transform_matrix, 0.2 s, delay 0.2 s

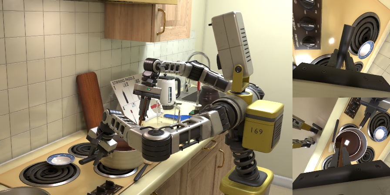R 397 163 241, 2 26 -96, 70 69 20, 9. L 465 402 92, 41 4 -91, 91 2 41, 23. Base. Camera -375 1341 673, 52 -81 -25, -83 -55 4
right matrix: -0.718 0.696 0.019 0.397 0.675 0.689 0.264 0.163 0.171 0.202 -0.964 0.241; gripper: 0.009
left matrix: -0.033 0.910 0.414 0.465 0.999 0.018 0.041 0.402 0.030 0.415 -0.909 0.092; gripper: 0.023
base: 0.000 0.000 0.000

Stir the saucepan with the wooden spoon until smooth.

right matrix: -0.717 0.697 0.020 0.397 0.676 0.688 0.264 0.163 0.170 0.202 -0.964 0.241; gripper: 0.000
left matrix: -0.038 0.909 0.415 0.466 0.999 0.023 0.041 0.402 0.028 0.416 -0.909 0.092; gripper: 0.017
